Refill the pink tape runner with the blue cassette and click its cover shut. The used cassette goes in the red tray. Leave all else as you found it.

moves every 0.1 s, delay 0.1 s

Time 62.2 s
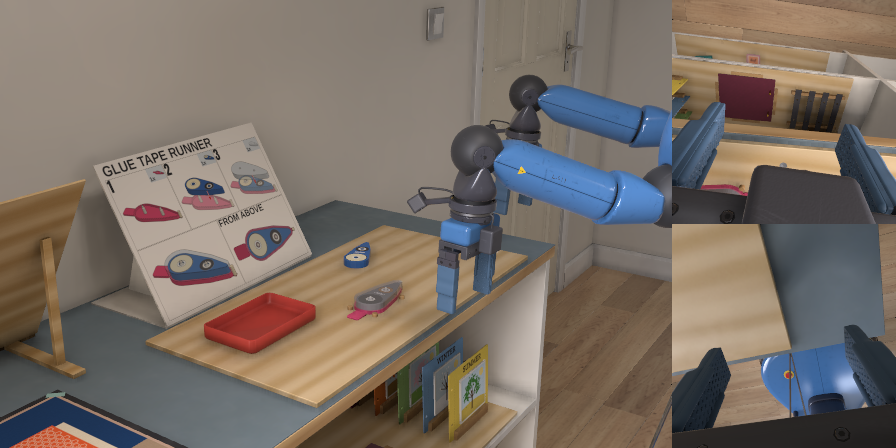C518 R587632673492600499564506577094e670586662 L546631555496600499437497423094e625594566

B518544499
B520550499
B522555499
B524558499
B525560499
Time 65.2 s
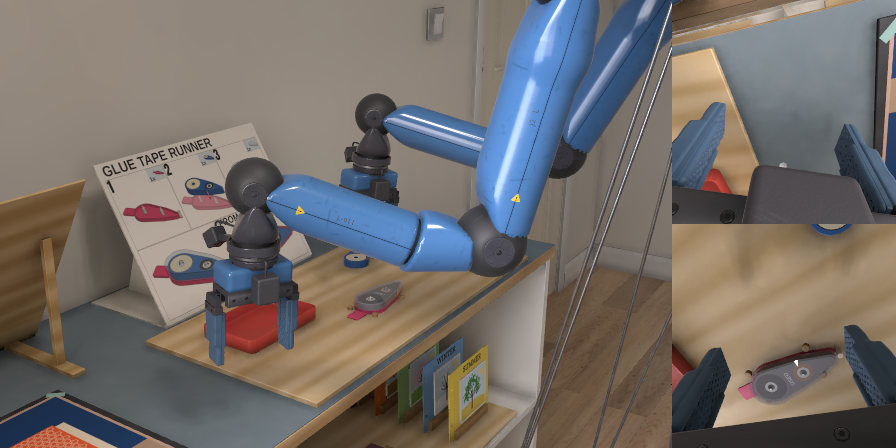C518 R511632626488599498588511547094e595587615 L470633517494600500411495455086e550595522

R502499492491543503500 L511502526498546503460
R501499493490543502500 L511502525498546503460
R500499492489543502500 L511502525498546503460
R500499492488543501500 L511502526498546503460
R501499492487542500500 L511502526498546503460
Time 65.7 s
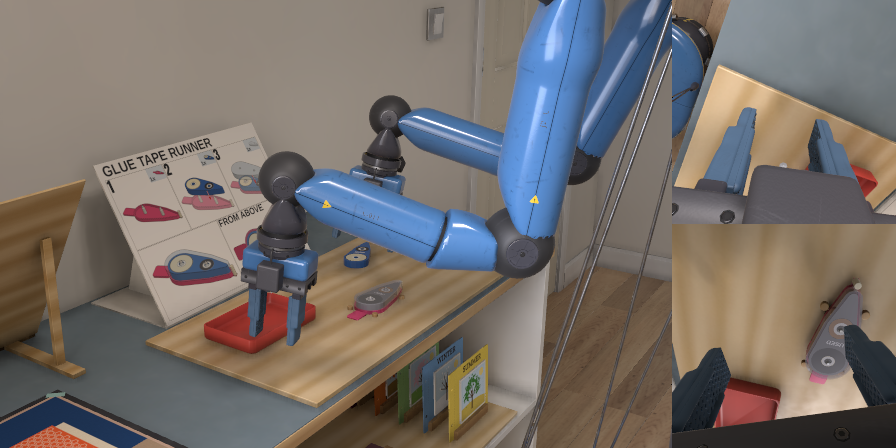C518 R511632622479598493592517465094e601590614 L477634531490599503409489541038e560596524

R502500492486542500500 L511502526498546504469
R502500492485542499500 L512503526497546504500
R502499492484541498500 L511503526497546505500
R501499492483540497500 L511503526497546505500
R501500492483540496500 L511503526497546505500
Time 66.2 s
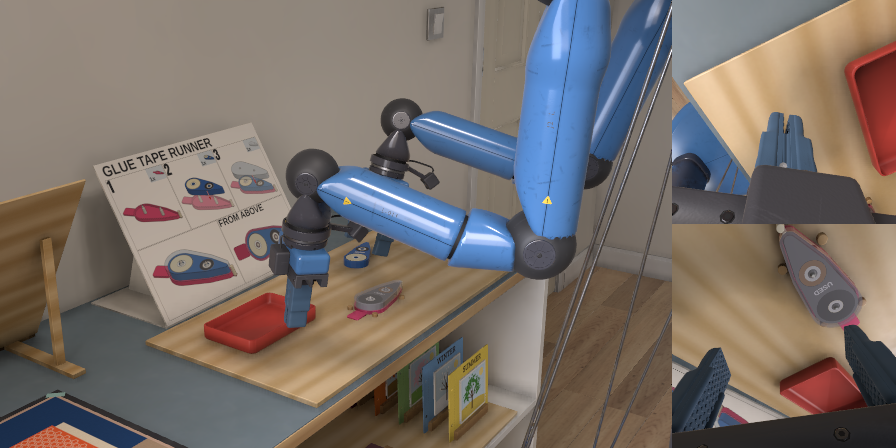C518 R512632617472595485538497408094e605592613 L484635546486599508475488596000e567597524

R501501492482540495500 L512503526498546505500
R501501491481540494500 L512503526498546505500
R502500492481540493500 L511503526497546506500
R502500492480539492500 L511504526497545507500
R502501492480538491500 L512504526498545507500
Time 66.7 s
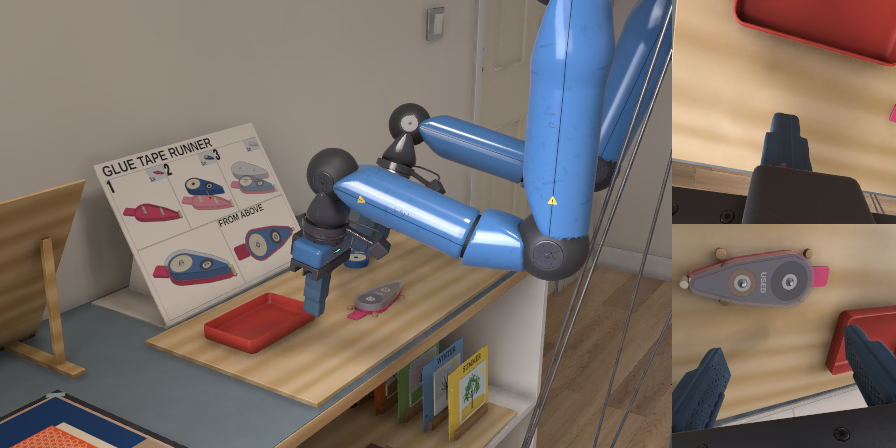C518 R512632613466591476463464414094e609593613 L490637560486598515560496580000e571597523

R502501492480537489500 L513504526498546507500
R501500491479537488500 L512504526498546507500
R501501491479536487500 L512504526499545508500
R502501492479536486500 L511504527499545509500
R503501492479535485500 L512505526499545509500
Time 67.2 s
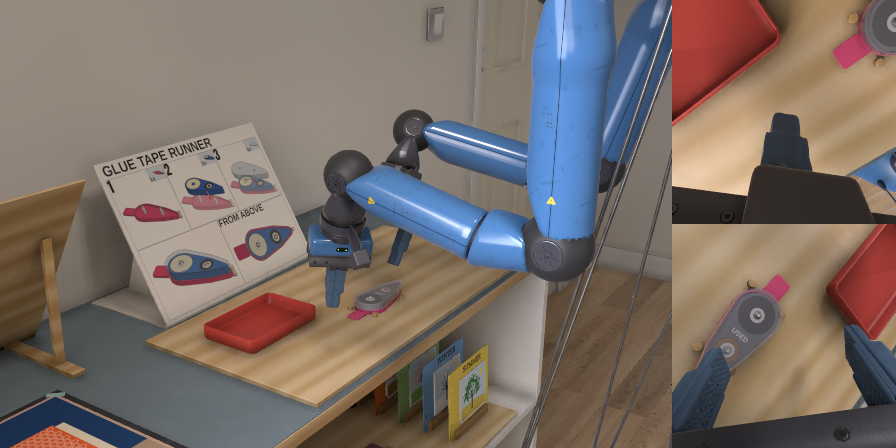C518 R513633608465587465413456478094e611594613 L498640575489597523599510505000e572597522

R503501491478535484500 L511504525499543508500
R502501492479534482500 L509503520500534507500
R502501493480531482500 L507502514500524505500
R501501494484525485500 L504501507500513503500
R501501495489518490500
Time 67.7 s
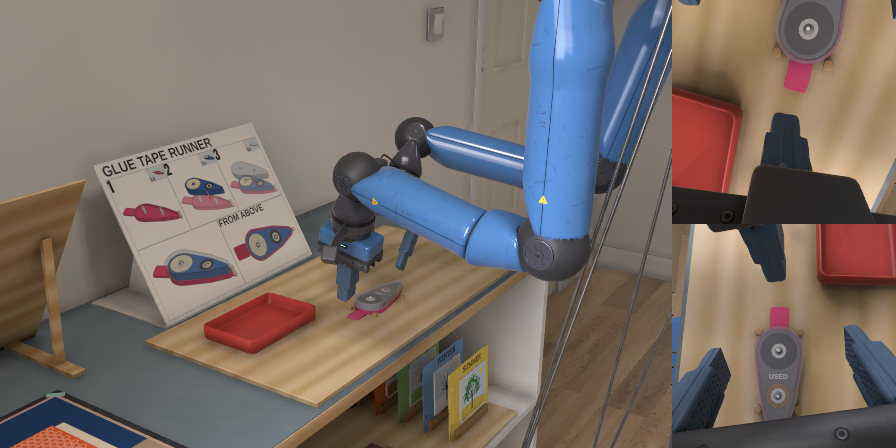C518 R514633604465581453413490548094e612594614 L503642586493596528581522445000e571597522

R501500497494509495500
hold
R500499500500500500500
hold
R500501500500500500480 L501501501499500499500
R500509499 L503506504494500498500
